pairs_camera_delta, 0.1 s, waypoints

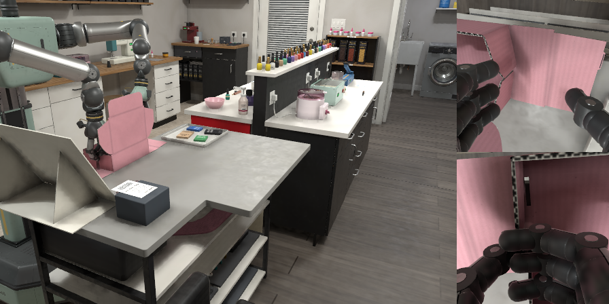R -488 19 1434, -1 94 35, 42 -32 85, 0, tips 0 -13 141, 23 -15 121, 0 -11 124, -23 -14 116. L -395 -143 1671, -8 99 7, 43 -3 90, 62, tips 0 40 145, 23 -39 146, 0 -39 146, -23 -39 147. Base. Camera 588, 1 -93 -36

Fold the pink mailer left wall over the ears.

R: position x=-2 y=+12 z=+3 rotation rx=+0.4 ry=+0.4 rz=+0.7 thumb thumb_x=+0 thumb_y=+13 thumb_z=-6 index index_x=+0 index_y=+6 index_z=+7 middle middle_x=+0 middle_y=-4 middle_z=-1 ring ring_x=+0 ring_y=+4 ring_z=+8 | L: position x=+2 y=+11 z=+35 rotation rx=-1.8 ry=-0.3 rz=+1.0 grip=+4 thumb thumb_x=+0 thumb_y=+2 thumb_z=+0 index index_x=+0 index_y=-2 index_z=+0 middle middle_x=+0 middle_y=-2 middle_z=+0 ring ring_x=+0 ring_y=-2 ring_z=+0 | base forward=+0 left=+0 turn_left=+0.0
